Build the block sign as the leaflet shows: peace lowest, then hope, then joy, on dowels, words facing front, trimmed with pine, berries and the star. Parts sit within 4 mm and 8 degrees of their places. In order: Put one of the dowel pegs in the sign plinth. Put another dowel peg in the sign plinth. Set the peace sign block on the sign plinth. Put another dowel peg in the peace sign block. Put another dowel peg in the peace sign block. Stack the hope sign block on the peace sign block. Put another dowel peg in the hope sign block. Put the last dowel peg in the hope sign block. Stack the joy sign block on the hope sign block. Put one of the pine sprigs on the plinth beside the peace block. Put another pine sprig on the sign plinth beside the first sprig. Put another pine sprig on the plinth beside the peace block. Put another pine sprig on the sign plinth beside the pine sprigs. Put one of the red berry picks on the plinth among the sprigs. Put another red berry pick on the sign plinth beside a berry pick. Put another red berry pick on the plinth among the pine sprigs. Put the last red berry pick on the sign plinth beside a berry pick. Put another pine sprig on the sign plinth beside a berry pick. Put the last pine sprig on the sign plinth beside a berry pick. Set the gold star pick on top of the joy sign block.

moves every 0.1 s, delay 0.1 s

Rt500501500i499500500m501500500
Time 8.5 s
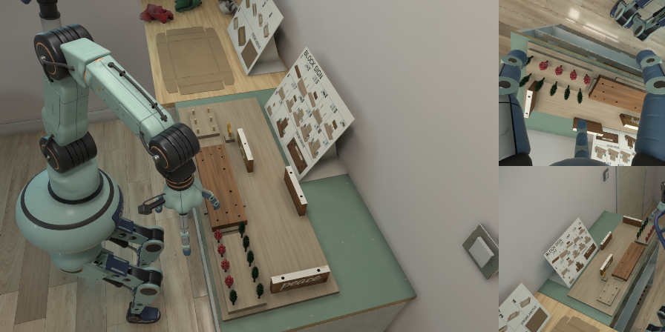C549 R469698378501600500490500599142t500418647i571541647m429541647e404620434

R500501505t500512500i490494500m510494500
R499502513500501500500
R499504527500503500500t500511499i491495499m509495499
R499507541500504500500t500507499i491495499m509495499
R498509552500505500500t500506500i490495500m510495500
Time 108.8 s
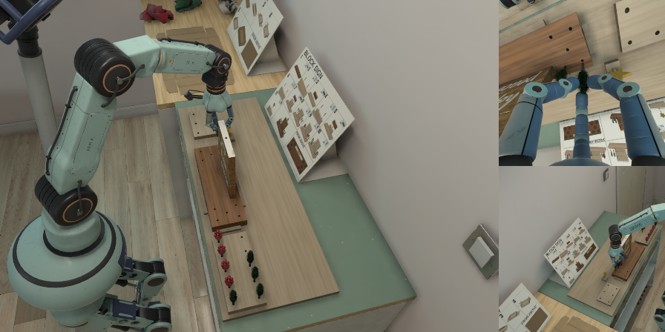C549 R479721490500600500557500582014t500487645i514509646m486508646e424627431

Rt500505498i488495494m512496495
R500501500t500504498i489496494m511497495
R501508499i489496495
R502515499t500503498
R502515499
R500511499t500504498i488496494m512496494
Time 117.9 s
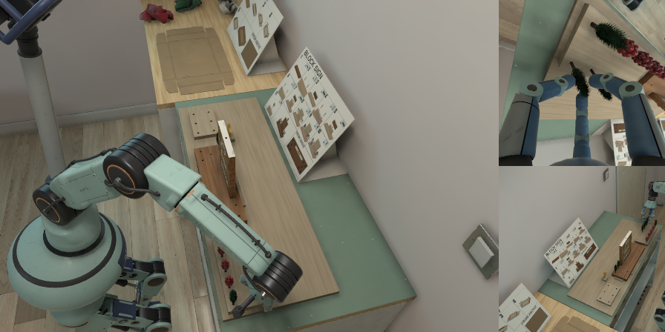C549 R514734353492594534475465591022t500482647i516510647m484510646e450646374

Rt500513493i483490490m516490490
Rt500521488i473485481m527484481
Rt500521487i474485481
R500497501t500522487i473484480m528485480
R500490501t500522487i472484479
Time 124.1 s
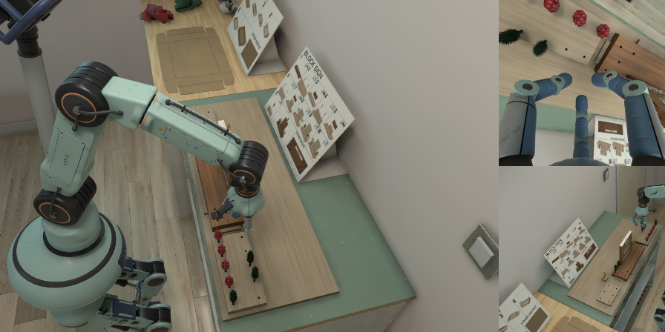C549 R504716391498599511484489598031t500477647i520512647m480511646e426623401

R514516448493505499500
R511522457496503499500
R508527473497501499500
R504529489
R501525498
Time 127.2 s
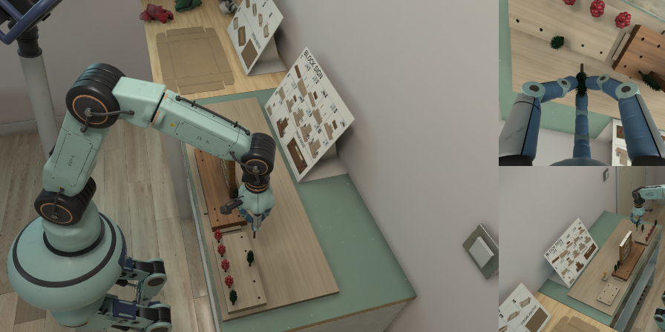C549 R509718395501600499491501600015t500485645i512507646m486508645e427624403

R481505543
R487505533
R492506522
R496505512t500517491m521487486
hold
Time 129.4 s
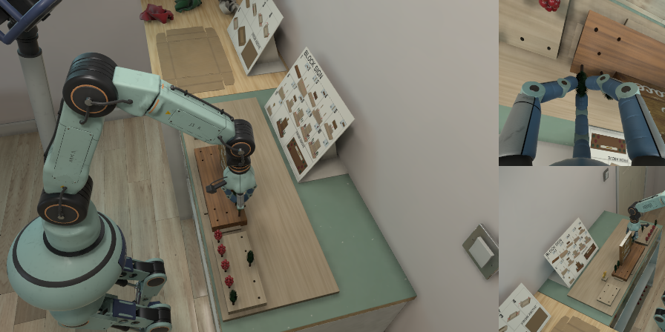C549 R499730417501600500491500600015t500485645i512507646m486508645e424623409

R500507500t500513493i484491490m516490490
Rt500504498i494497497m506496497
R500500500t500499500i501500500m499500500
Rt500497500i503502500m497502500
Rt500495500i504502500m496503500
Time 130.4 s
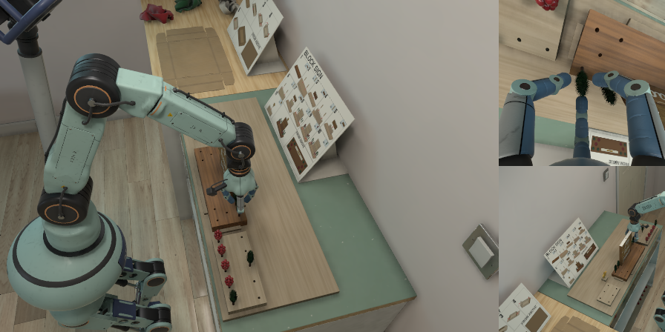C549 R499732417501600500491500600034t500475646i521512646m478512646e426624409

hold
hold
R500492500t500501500i499499500m501499500
R500483500m501500500
R499477497i499500500
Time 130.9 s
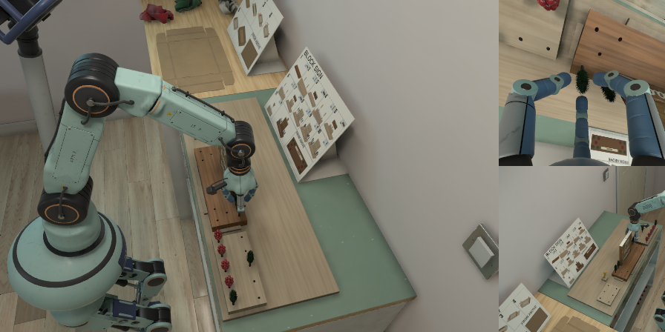C549 R499730418501600500491500600034t500475647i522512647m479512646e425623409

R499475491500501500500
R497478476501504499500
R495484460501507498500
R492493448501511497500
R491503443501514496500
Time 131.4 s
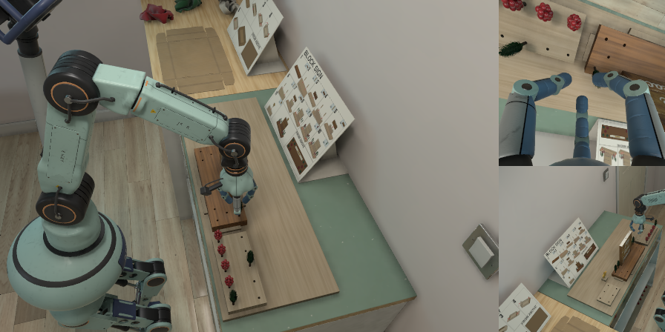C549 R498719405503600501499499600033t500476647i521513647m479512646e418620406

R490512443501515496500
R489517445502514496500
R488521452501512497500
R488525461500508498500
R492528477500504499500
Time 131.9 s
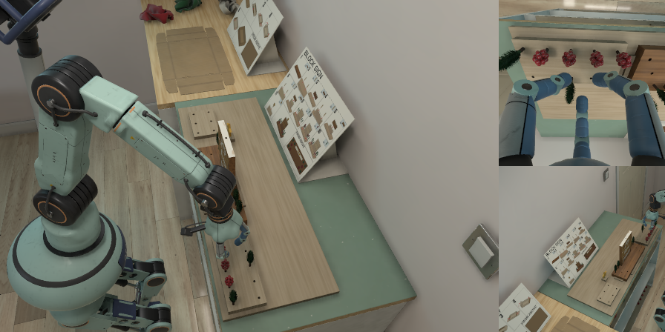C549 R492727376511599504523494597033t500476647i521513647m479512646e416619401

R496527491
R499523498
R500518500
R500510500
hold
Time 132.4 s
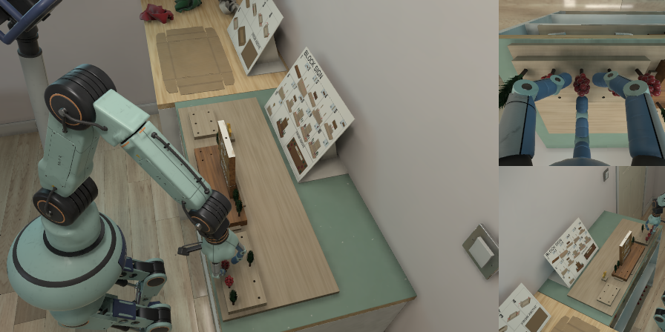C549 R491738372511599504525494597033t500476647i521513647m479512646e422622397

hold
hold
Rt500505500i496497500m504497500
hold
Rt500505500i496497500m504497500
Rt500504500i495497500m504498500
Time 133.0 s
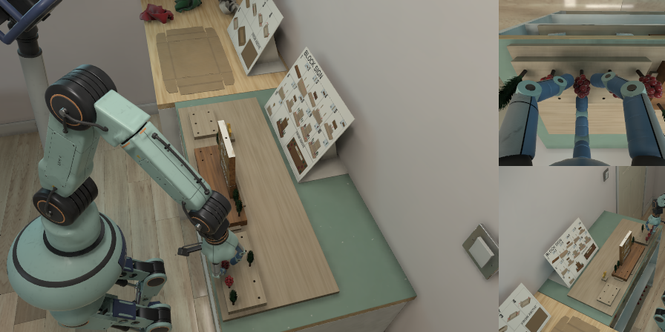C549 R491739372511599503525494597025t500480647i518510647m482510647e423622397

Rt500504499i495497498m505497498
Rt500513493i483490490m517491490
Rt500522488i473485481m527485482
Rt500521488i475485482m525486483
R500496500i475485482
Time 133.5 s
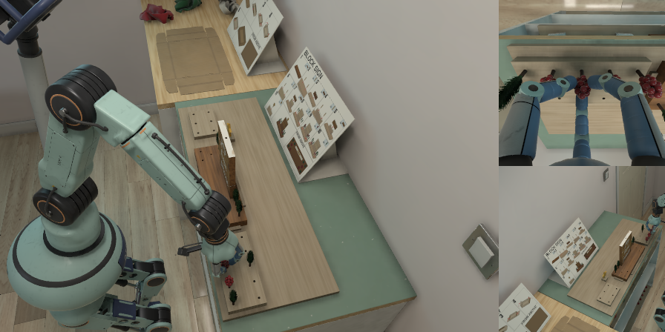C549 R491739372511599503525494597017t500484646i515509646m486508645e423622397

R500489500
R501481500
R501476501m525486483
R505473510
R510470525
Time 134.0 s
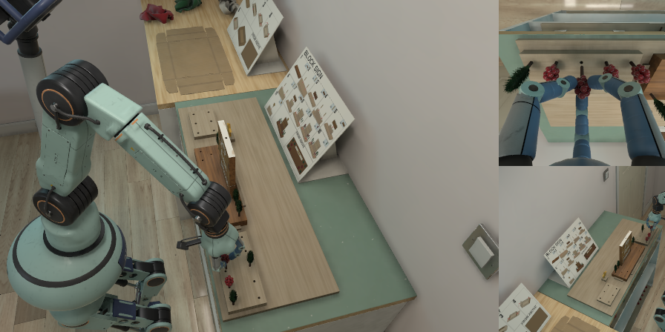C549 R491730373511599503525494597017t500484645i515509646m486508645e419620399

R511472541t500518490i477486484m522487485
R505480555500500501500t500515492i481488488m518489489
R497490563t500517491i478486486m521488487
R491500565500500501500t500520489i476485483m524486484
R490507560t500521488i474484481m525486482
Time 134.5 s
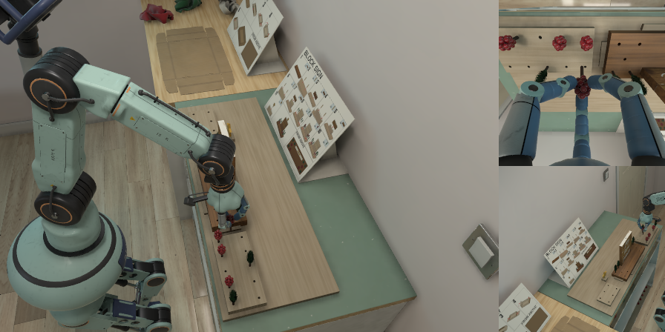C549 R493720399510599502525495597017t500484646i515509646m486508645e411618405

R492512551501500501500m525486483
R495513537
R497514522
R498511511
hold
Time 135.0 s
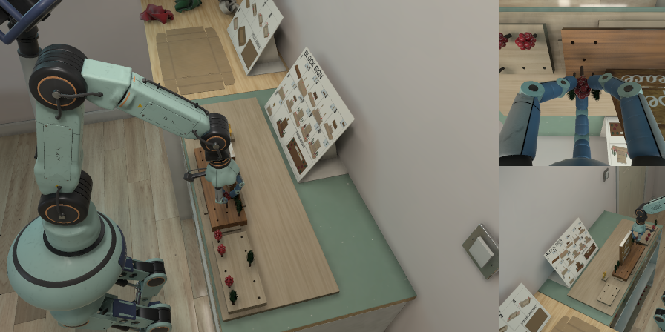C549 R489726420509600502525496597017t500484645i515509646m486508645e411618407

hold
R500500500
hold
R500505500
R499513500
R499516500
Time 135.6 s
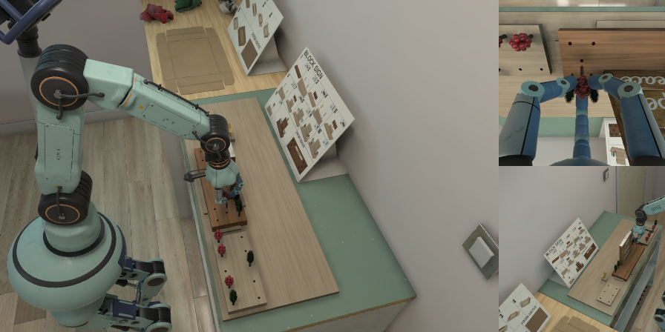C549 R489727420509600503525495597017t500484645i515509646m486508645e412618408

R500512500
R500509500
R500508500
R500505500i475483481
R500502500
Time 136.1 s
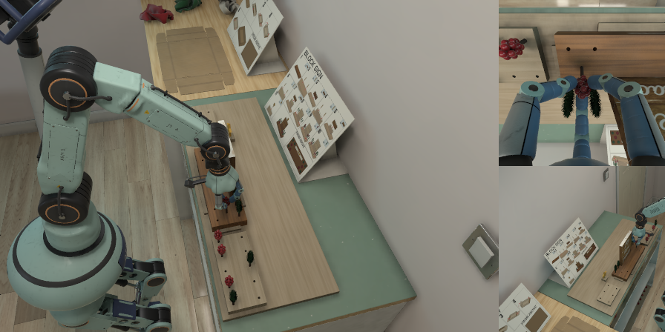C549 R489734420509600503525495597017t500484645i515509646m486508645e415619408

hold
hold
R500504500
R500508500499500501500
R500509500
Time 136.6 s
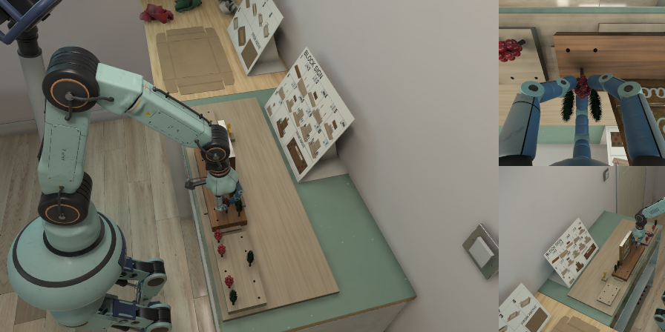C549 R489736420509600503525495597017t500484645i515508646m486508645e416619408

R500507500t500516492i480487487m518489489
R500503500t500506498i493495497m507496497
R500500500t500499500i501500500m499500500
R500500500t500497500i503502500m498502500
Rt500495500i504502500m496502500
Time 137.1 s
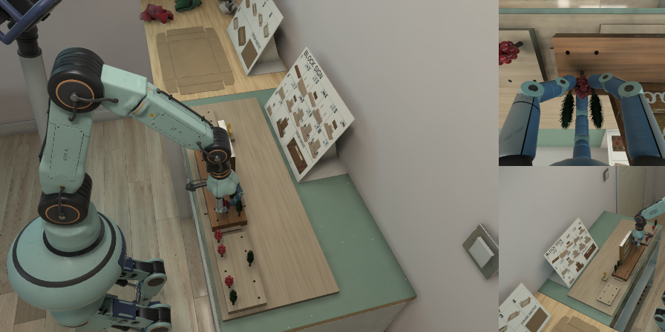C549 R489738420509600502525496597019t500483646i516509646m485509646e418620409

Rt500493500i506504500m494504500
Rt500494500m494503501
hold
hold
hold
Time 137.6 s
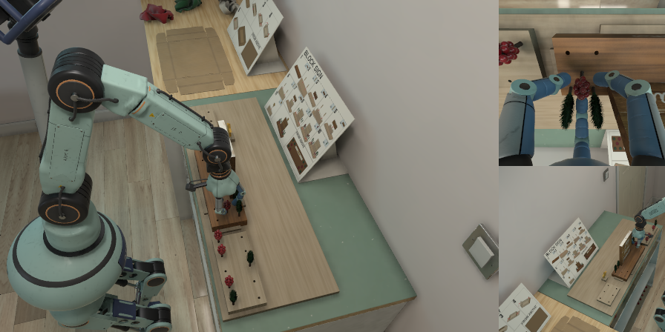C549 R489738420508600502526496597035t500475646i522513646m479512646e418620409

hold
R500491500t500501500i499499500m501500500
R500482499t500504499i494497498m506497498
R499474497t500501500i499499500m501500500
R498470491500499500500t500506498i492495497m508495497
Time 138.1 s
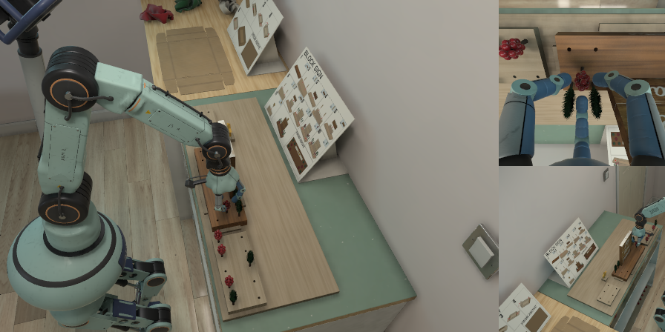C549 R489733420508600502525496597030t500477646i520512646m480512646e415619408

R495473474500496500500t500499501i501500501m499500501
R493481457500494499500i502501501m498501501
R495494445500492498500
R498506441499490498500m497502501
R501515446499492499500
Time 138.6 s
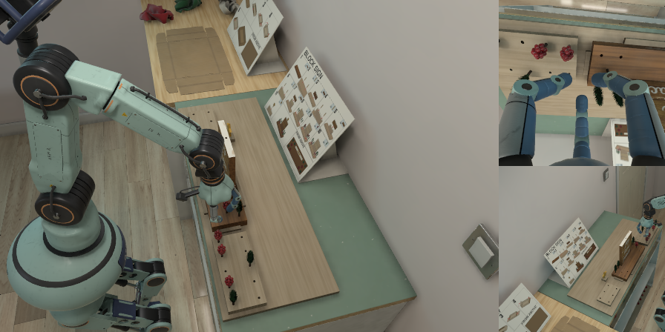C549 R487723403510599503517495598031t500476646i520512646m480511646e406617406

R501522455499495499500
R501527472
R501528487
R500524497
R500518500499500500500
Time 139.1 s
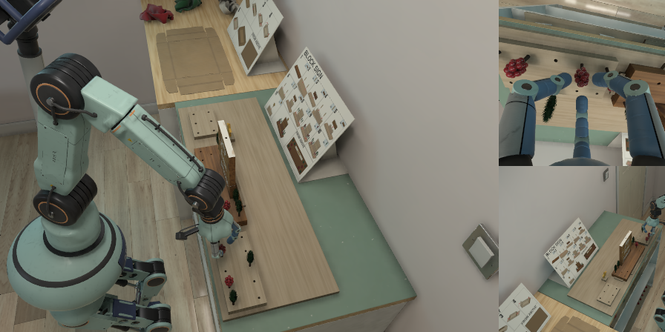C549 R488735384511599504509495600032t500476646i521512646m479512647e415619402

R499511500
hold
R500500500
hold
Rt500505500i496498500m504498500
hold
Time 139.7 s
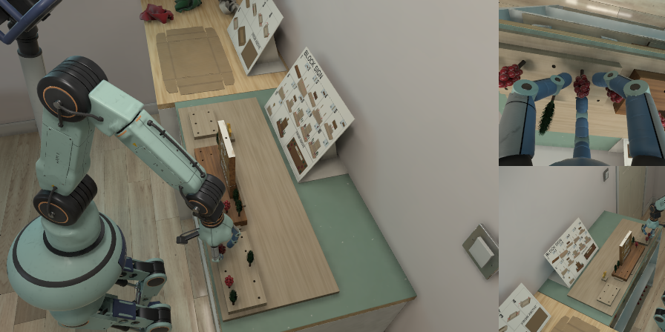C549 R488739384512599503509496600032t500476646i521512646m479512647e418620401

Rt500505500m504497500
Rt500504500i496498500m504497500
Rt500503500i496498500m504498500
Rt500507497i491495496m509495496
Rt500516492i480488488m521488487
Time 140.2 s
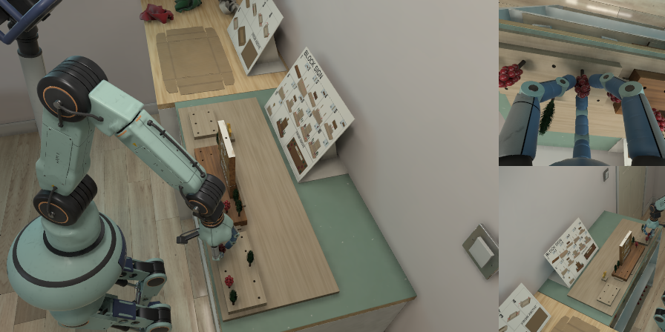C549 R488739384512599503509496600021t500482647i516510647m484509647e418620401

Rt500521487i474485481m527485480
R500499500t500518490i477487485m523487484
R500493500t500517491i478488486
R500485500t500518490i476487484m524487484
R500479500i475486483m525486483
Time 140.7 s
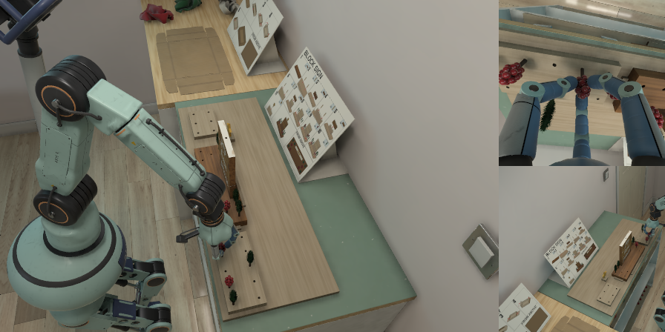C549 R488738384511599503509496600017t500485645i515508645m485508646e417620402

R501475502
R504468511
R505462522
R499468535500500501500
R492479546
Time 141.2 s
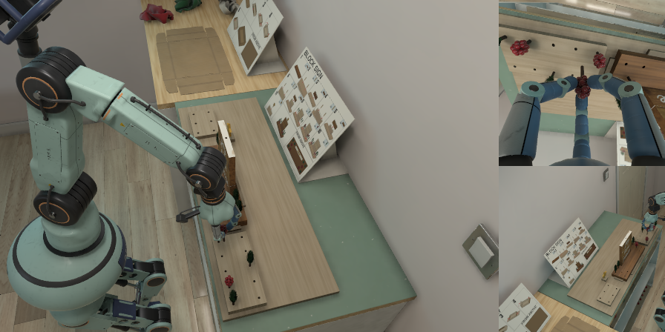C549 R489720390512599503509496600017t500485645i515508645m485508646e408617404

R485495554500500501500
R482509556500500502500
R484518550
R490520540
R494518527
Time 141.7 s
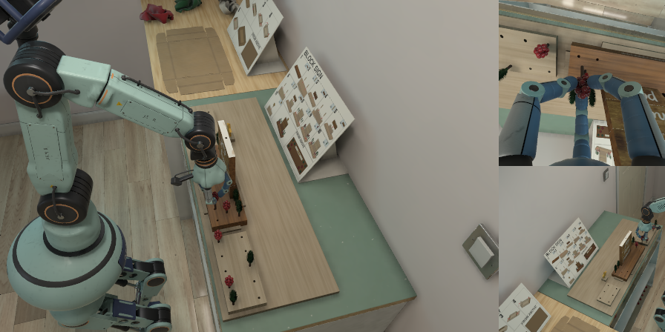C549 R481721415510600502509498600017t500485645i515508645m485508646e401615406

R497514516
R499508507
hold
hold
hold
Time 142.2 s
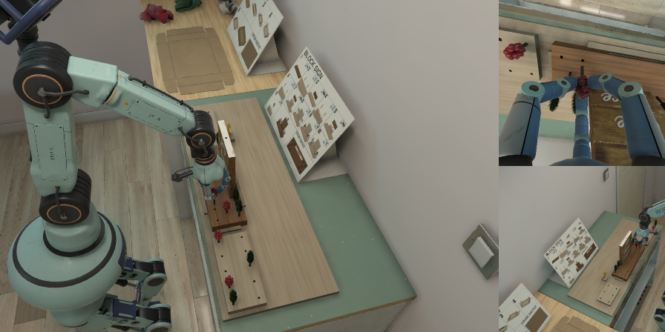C549 R480727423509600502509497600017t500485645i515508645m485508646e404616407

R500508500
R500516500
R500516500
R500511500
R500508500
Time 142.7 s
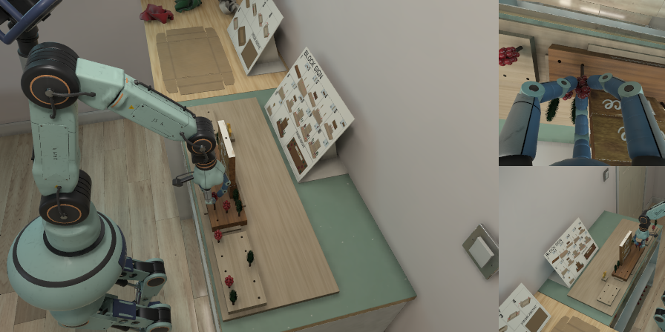C549 R480732423509600503509497600017t500485645i515508645m485508646e407617407

R500506500
R500504500
hold
hold
hold
R500504499501500500500
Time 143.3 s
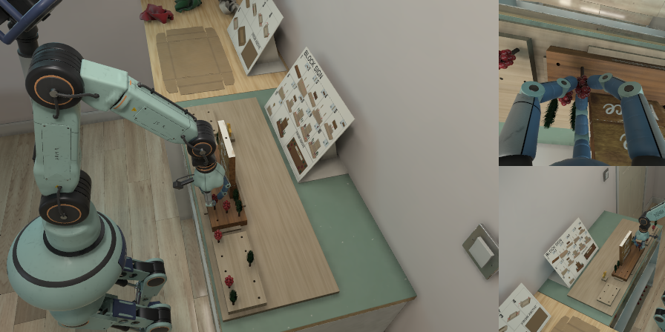C549 R480734423509600503509497600017t500485645i515508645m485508646e409617408

R500508499502500499500
R500508499
R499506499t500514493i480490488m519490488
R500503500t500505498i493496497m507496497
R500500500t500499500i501500500m499500500
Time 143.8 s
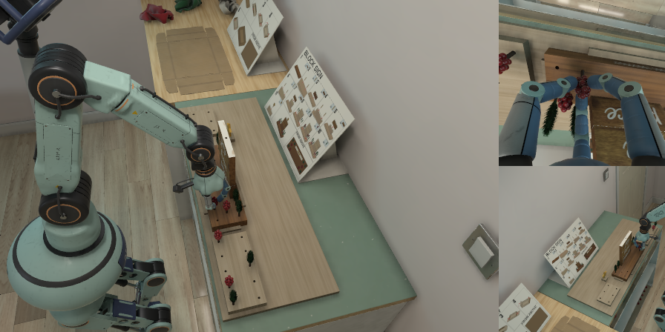C549 R480738423510599504509495599017t500485645i515509645m485508646e410618408

Rt500497500i503501500m498501500
Rt500495500i504502500m496502500
Rt500492500i506504500m494504500
Rt500493501i506504501
Ri503502501
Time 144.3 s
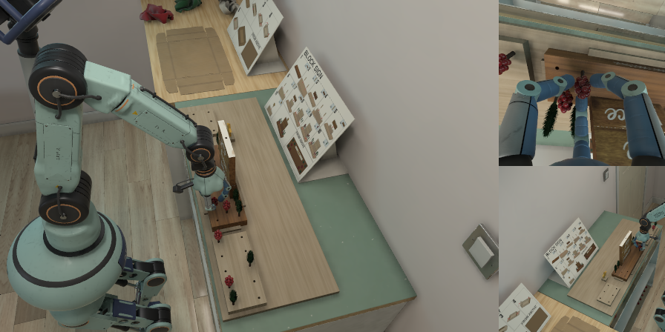C549 R480738423510599504509495599027t500479646i519511646m481510646e410618408

R500499500t500500501i500500501m500500501
R500493500
R500485500t500501500
R501478499
R502474494500500501500
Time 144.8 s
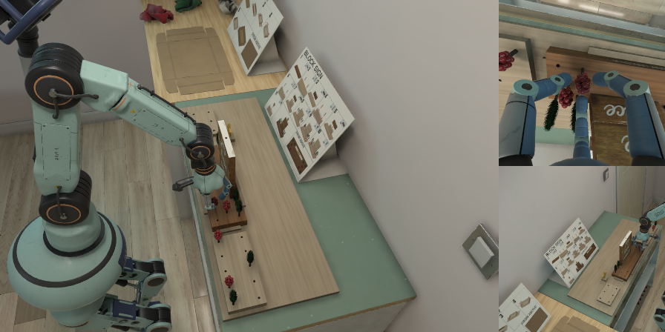C549 R480735423510599504509495599033t500476647i522513647m478512647e408617407

R505476481500503502500
R508482467499506504500
R509493456498509505500
R509504451497510506500
R507514457498509505500
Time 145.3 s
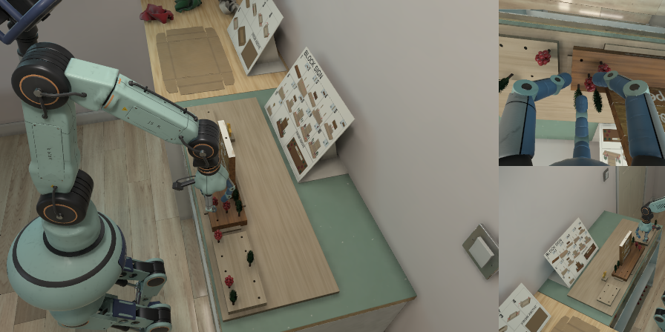C549 R483724410506600503517496599033t500476647i521512647m479512647e405616406

R504521467498506503500
R502525481
R500525494
R500521499
R500516500
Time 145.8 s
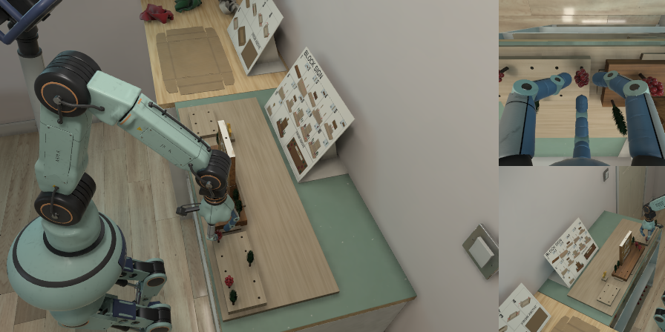C549 R485735395501600500526499597033t500476647i521512647m479512647e416619404

R500509500
hold
hold
hold
Rt500505500i495497500m505497500
hold
